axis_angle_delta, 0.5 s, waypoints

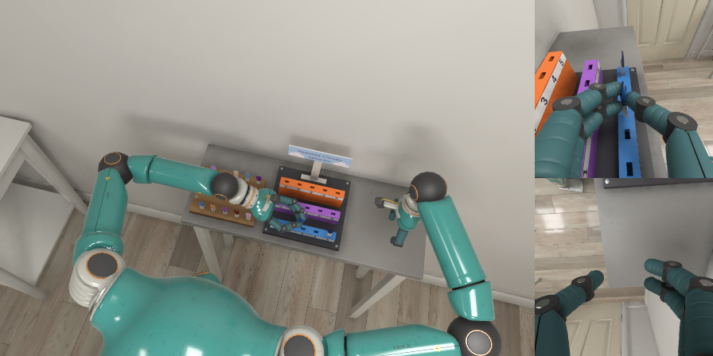R 454 -371 179, 1 0 -100, 99 11 1, 44, tips 0 -31 145, 12 30 146, -12 31 147. L 423 -125 90, 9 -88 -47, -99 -4 -11, 1, tips 0 9 145, 12 -9 147, -12 -8 146. Base. Camera -31 -174 1198, 44 14 -89, 34 -94 2

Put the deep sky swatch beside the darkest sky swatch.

right position: 0.0 0.0 -0.1; rotation: 0.96 -0.27 0.03 0.1; gripper: 4.5; thumb: 0.0 0.0 0.0; index: 0.0 0.0 0.0; middle: 0.0 0.0 0.0
left position: 0.3 -5.0 -0.8; rotation: -0.20 -0.26 0.94 0.2; gripper: 0.0; thumb: 0.0 -0.8 -0.3; index: 0.0 0.6 -0.3; middle: 0.0 0.5 -0.3
base: 0.0 0.0 0.0
